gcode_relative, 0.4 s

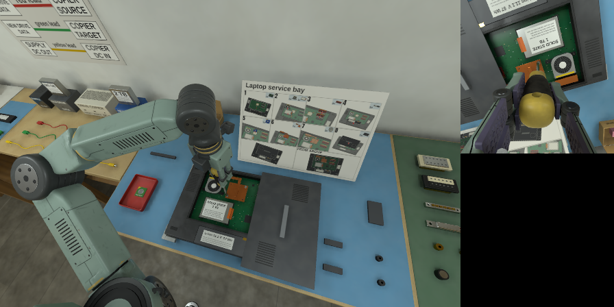R 568 -66 1063, 0 0 -100, 31 95 0, 31. Base. Camera 342 -226 1562, 50 25 -83, 28 -95 -12

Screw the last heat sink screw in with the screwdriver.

G91 G1 X2.7 Y-2.4 Z-0.4 A-0.1 B0.0 C49.4 S0.4
